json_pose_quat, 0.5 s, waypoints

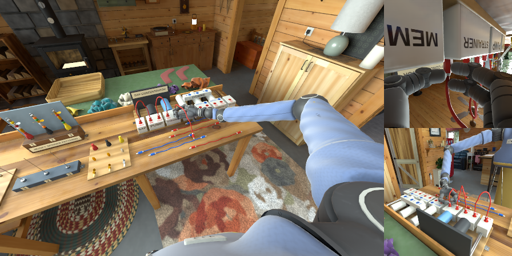R 944 -124 105, 56 81 -18, -81 58 9, 4, tips 0 -15 160, 15 14 161, -15 11 158. Base. Head -16 46. Camera 121 -15 762, 67 -20 -71, -28 -96 0
{"arm": {"position": [0.944, -0.124, 0.105], "rotation": [0.555, -0.325, 0.695, 0.321], "gripper": 0.004, "thumb": [0.000, -0.015, 0.160], "index": [0.015, 0.014, 0.161], "middle": [-0.015, 0.011, 0.158]}, "base": [0.000, 0.000, 0.000], "head": [-0.279, 0.801]}

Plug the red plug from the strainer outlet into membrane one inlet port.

{"arm": {"position": [0.852, -0.218, 0.114], "rotation": [0.524, -0.325, 0.733, 0.287], "gripper": 0.025, "thumb": [0.000, -0.024, 0.158], "index": [0.015, 0.023, 0.160], "middle": [-0.015, 0.023, 0.160]}}
